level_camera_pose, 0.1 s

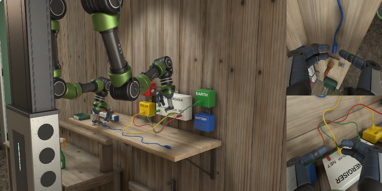R 105 351 1668, -11 90 41, -45 -42 79, 31, tips 0 -24 130, 12 24 131, -12 23 131. L -230 474 1858, 19 93 32, -71 36 -61, 22, tips 0 20 130, 12 -19 131, -12 -19 131. Base. Camera 499, 0 17 99, 100 1 0
R526588667489590541455458579031t500500500i500500500m500500500 L442619715519593532429536439022t500500500i500500500m500500500 B500500500

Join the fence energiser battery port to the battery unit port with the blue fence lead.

R521590656494582557477444579027t500501500i500499500m500499500
